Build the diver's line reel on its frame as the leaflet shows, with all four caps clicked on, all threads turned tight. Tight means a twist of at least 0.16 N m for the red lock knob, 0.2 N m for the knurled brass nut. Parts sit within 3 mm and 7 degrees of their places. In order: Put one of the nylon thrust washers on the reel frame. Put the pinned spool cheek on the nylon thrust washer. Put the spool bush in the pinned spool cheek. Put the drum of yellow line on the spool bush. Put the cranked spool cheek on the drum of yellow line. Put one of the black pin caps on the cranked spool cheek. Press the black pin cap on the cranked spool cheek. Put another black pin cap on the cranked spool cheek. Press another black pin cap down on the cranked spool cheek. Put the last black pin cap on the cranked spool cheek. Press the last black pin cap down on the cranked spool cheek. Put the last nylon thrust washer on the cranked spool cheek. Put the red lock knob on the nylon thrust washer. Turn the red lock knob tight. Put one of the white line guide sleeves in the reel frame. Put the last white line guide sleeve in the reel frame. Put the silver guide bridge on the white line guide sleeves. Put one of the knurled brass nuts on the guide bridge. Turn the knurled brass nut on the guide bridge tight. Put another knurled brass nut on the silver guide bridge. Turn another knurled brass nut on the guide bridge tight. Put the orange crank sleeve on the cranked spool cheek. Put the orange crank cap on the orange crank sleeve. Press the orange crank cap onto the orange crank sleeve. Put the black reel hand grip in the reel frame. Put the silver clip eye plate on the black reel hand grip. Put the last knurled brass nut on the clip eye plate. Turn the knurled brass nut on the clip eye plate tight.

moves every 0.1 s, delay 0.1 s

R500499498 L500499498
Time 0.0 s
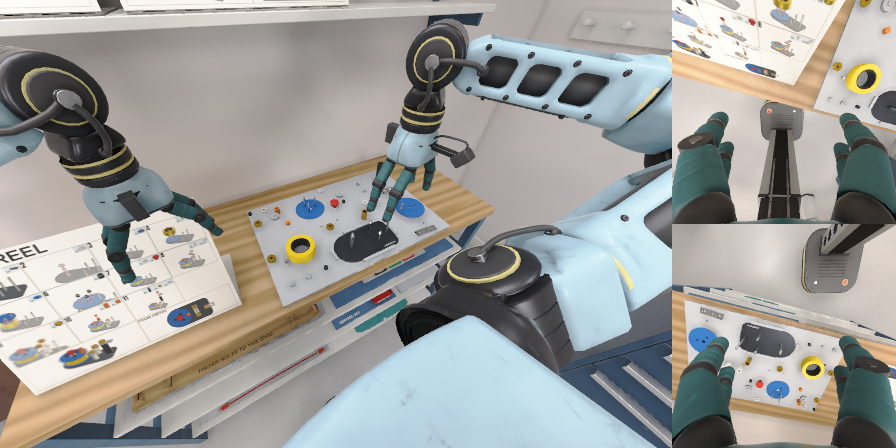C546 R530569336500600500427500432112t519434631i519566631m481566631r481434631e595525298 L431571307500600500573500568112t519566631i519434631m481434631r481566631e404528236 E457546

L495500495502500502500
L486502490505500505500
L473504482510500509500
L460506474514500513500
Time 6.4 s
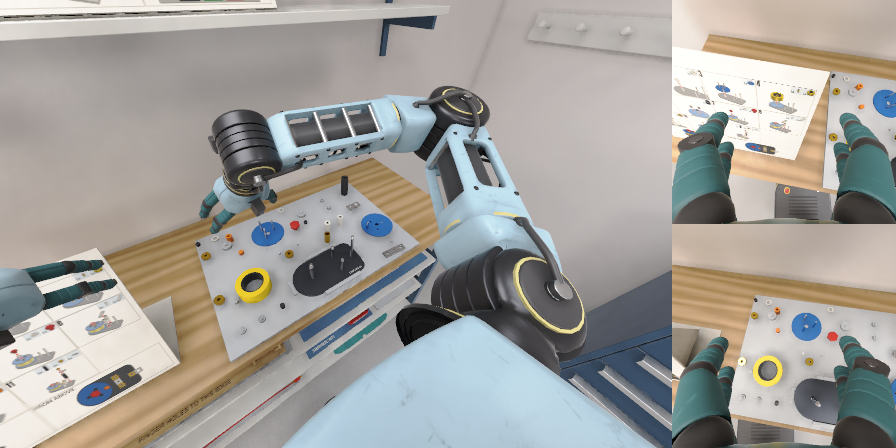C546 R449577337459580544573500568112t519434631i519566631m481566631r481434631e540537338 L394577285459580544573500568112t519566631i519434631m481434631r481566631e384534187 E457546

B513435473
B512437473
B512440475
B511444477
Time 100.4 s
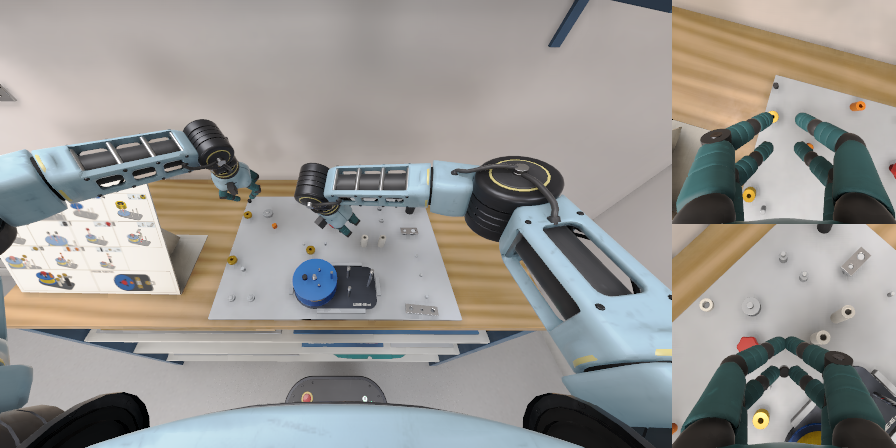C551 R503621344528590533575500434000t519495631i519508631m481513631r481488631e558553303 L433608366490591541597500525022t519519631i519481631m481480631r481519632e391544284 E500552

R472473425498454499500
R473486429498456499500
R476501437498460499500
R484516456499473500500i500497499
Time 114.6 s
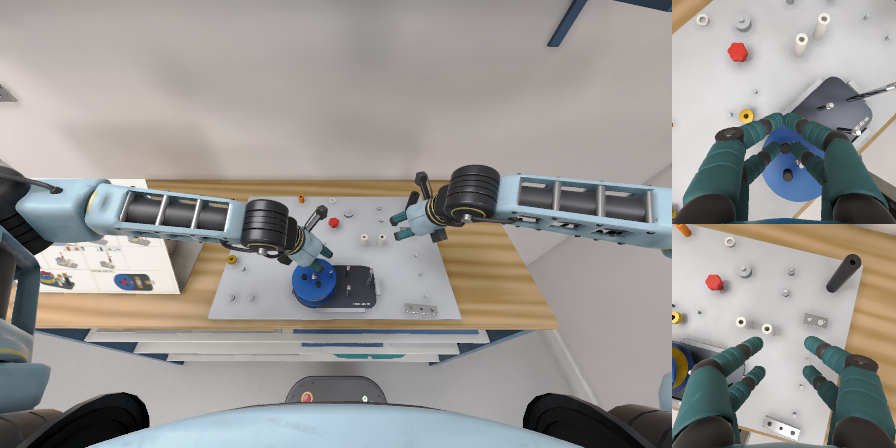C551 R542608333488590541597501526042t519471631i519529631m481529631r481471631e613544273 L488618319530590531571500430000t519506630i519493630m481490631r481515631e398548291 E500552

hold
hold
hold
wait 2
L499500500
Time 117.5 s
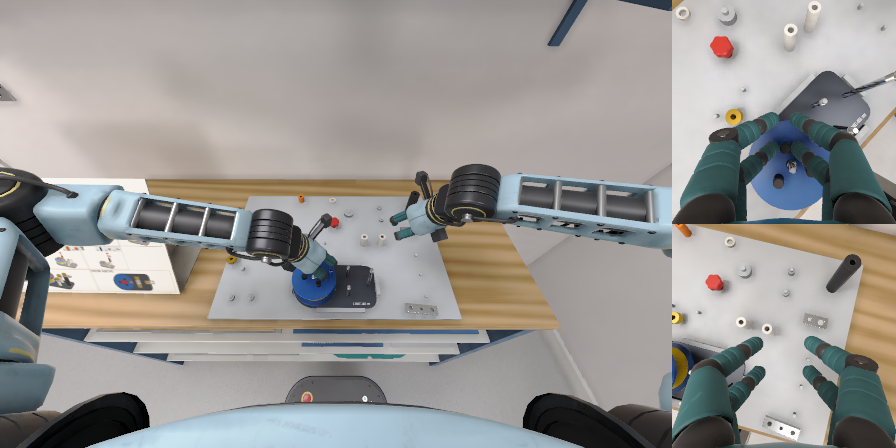C551 R542608333488590541597501526042t519471631i519529631m481529631r481471631e613544273 L489622318532590529569499428012t519515631i519486631m481486631r481516631e399550292 E500552

hold
L500498499
L500495499
L500493499
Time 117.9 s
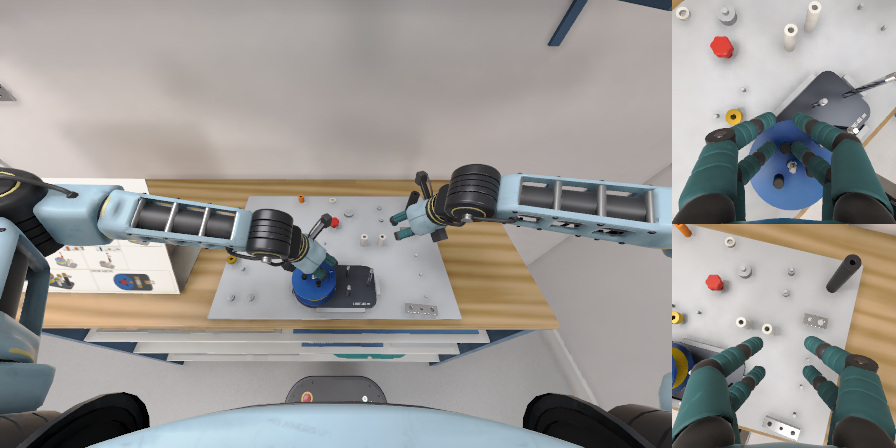C551 R542608333488590541597501526042t519471631i519529631m481529631r481471631e613544273 L489622318532590529569499428016t519516631i519484631m481484631r481516631e399550292 E500552

L500493498
L500494497501499501500
hold
hold
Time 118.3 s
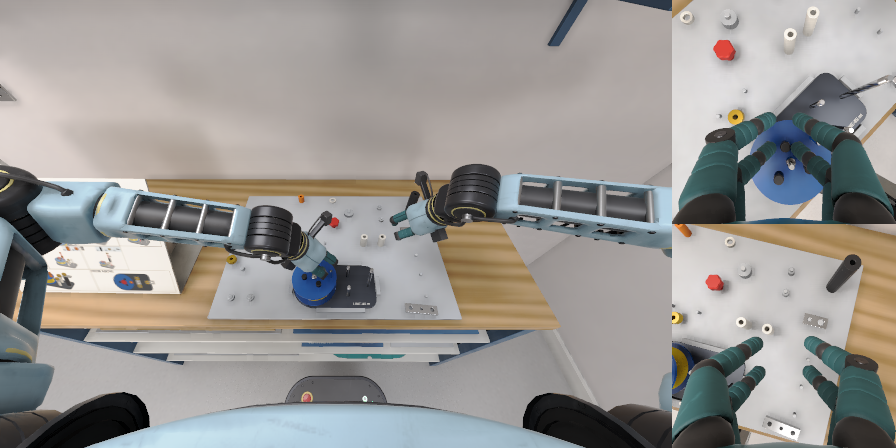C551 R542608333488590541597501526042t519471631i519529631m481529631r481471631e614544273 L489619317532590529569499428016t519516631i519484631m481484631r481516631e399549292 E500552

hold
Lt500495500i500506500m500506500r500495500
hold
Lt500495500i500506500m500506500r500495500
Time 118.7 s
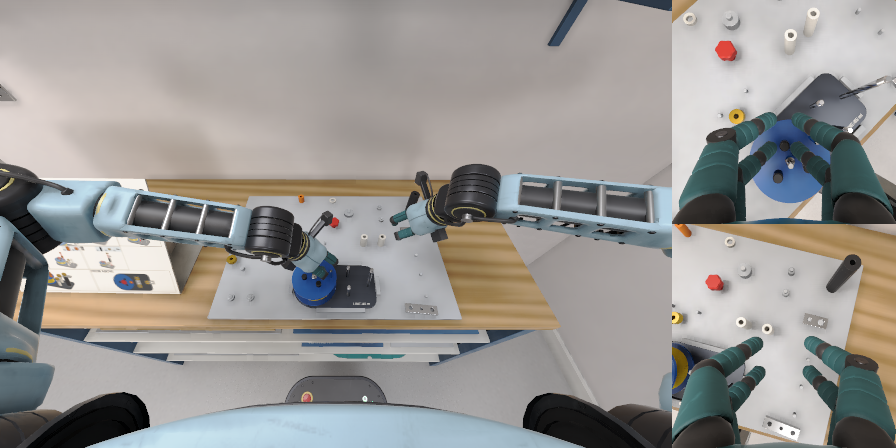C551 R542608333488590541597501526042t519471631i519529631m481529631r481471631e614544273 L489619317531590530570500428009t519513631i519487631m481487631r481513631e399548292 E500552

Lt500495500i500506500m500506500r500495500
Lt500495500i500506500m500506500r500495500
Lt500495500i500506500m500506500r500495500
L500501499t500499499i500502499m500502499r500499499
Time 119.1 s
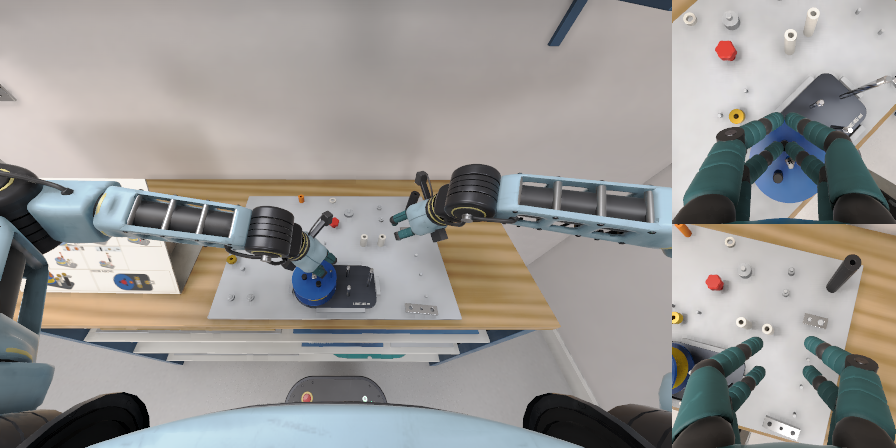C551 R542608333488590541597501526042t519471631i519529631m481529631r481471631e613544272 L489619317531590530570500428000t519508631i519493632m481493632r481508631e399548292 E500552

L500503499t500495498i500507497m500507497r500493497
L500506499
L499506499
L499506498
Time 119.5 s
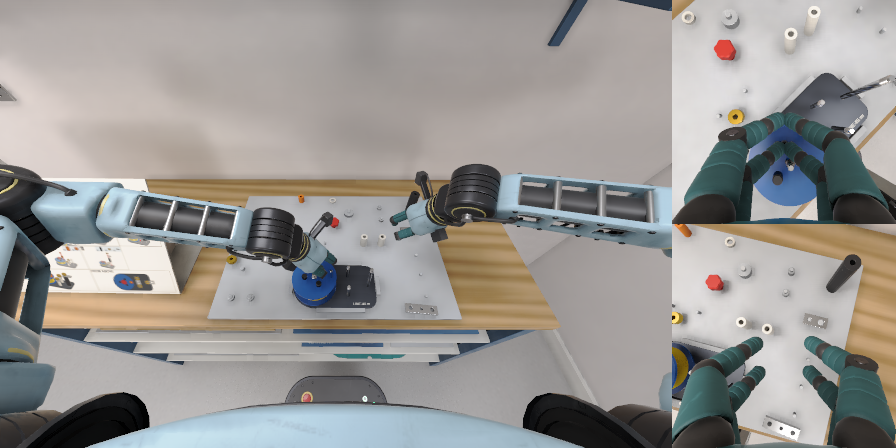C551 R542608333488590541597501526042t519471631i519529631m481529631r481471631e613544273 L490620318531590530570500428000t519506631i519494631m481494631r481507631e400549292 E500552

L499506498
L499506498
Lt500497499m500505498r500495499
Li500506498
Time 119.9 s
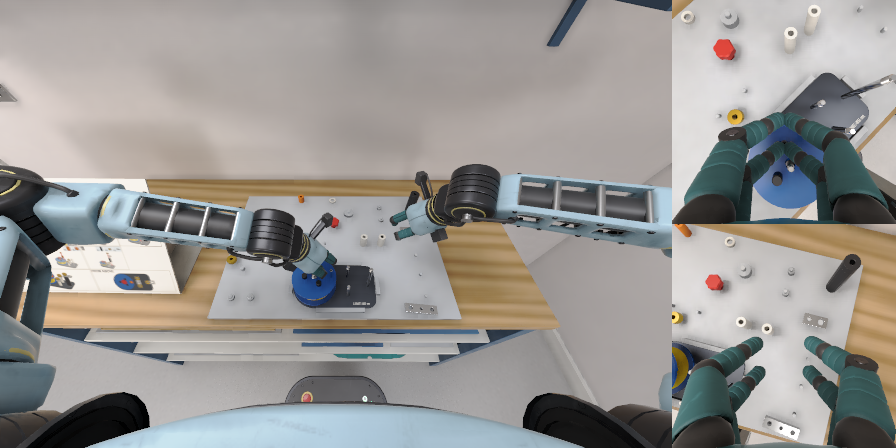C551 R542608333488590541597501526042t519471631i519529631m481529631r481471631e613544273 L489620318531590530570500428000t519506631i519494631m481494631r481507631e400549292 E500552

Lr500495498
Li500505497
L499506499t500497498i500505497m500505498r500496498
hold
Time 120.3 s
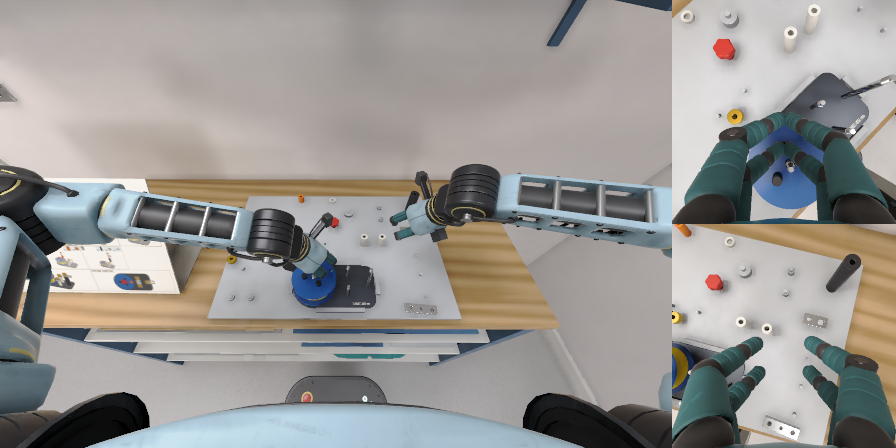C551 R542608333488590541597501526042t519471631i519529631m481529631r481471631e613544273 L489620318531590530570500428000t519507631i519494631m481494630r481507630e400549293 E500552

Lt500498499i500505498
Lr500496499
L499504498
L499494498m500504499
L499481498i500504498
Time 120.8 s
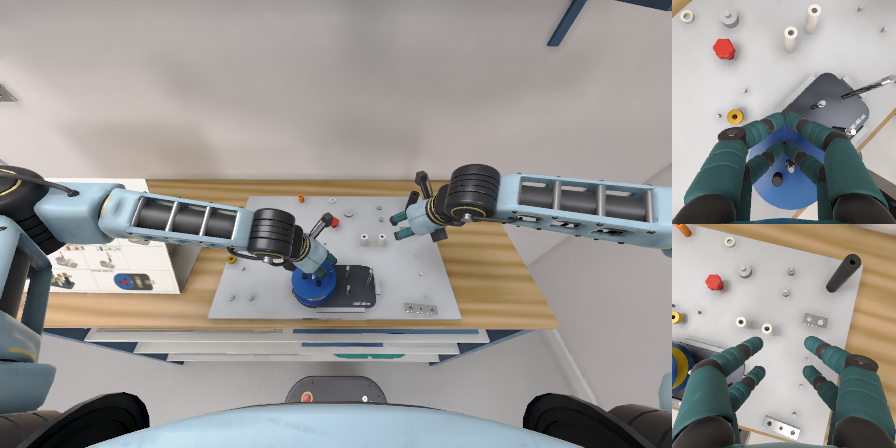C551 R542608333488590541597501526042t519471631i519529631m481529631r481471631e613544273 L489620318531590530570500428000t519507631i519494631m481494630r481507630e400549292 E500552

L499470499
L500466499t500498499m500504498e498481497
L500477498
L500488499
